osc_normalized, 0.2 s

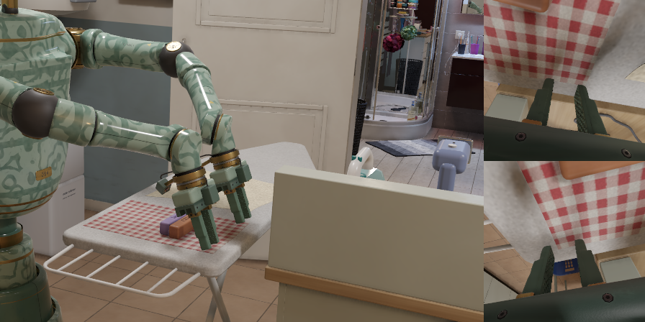R 643 -94 902, 37 -1 -93, 2 100 -1, 28. L 648 80 905, 37 -1 -93, 3 100 0, 28. Base. Camera 1179 -1302 1438, -35 90 -26, 92 38 6

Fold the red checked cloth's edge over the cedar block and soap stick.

[0.014, 0.014, -0.004, 0.000, 0.000, 0.000, 0.49, 0.003, 0.006, -0.004, 0.000, 0.000, 0.000, 0.50, 0.000, 0.000, 0.000]
